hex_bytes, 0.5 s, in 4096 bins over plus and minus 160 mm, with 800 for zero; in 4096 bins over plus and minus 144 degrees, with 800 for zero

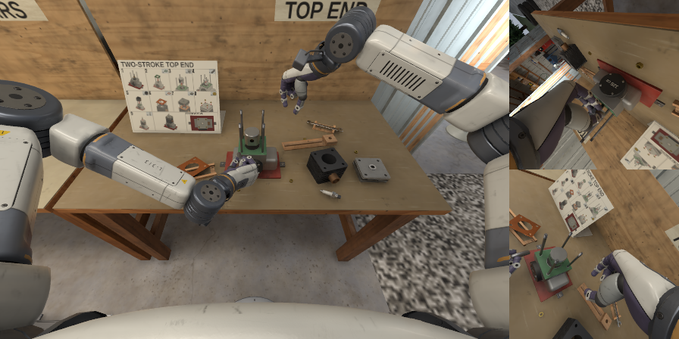R 107 301 493, 0 100 1, -57 0 82, 17, tips 15 24 124, 15 69 126, 7 43 74, -10 41 66, -21 39 60. L -47 427 388, -17 17 97, -92 -39 -9, 4, tips 15 -38 124, 24 -55 125, 5 -59 124, -10 -43 56, -22 -41 51. Base. Head 0 50. Camera 567, 0 77 64, 100 0 0

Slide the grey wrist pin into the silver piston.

800800800800800800D248008008008008008008008008008008008008008008007036B386983C76B81BFFF800800800800800800800800800800800800800800800800800800800800
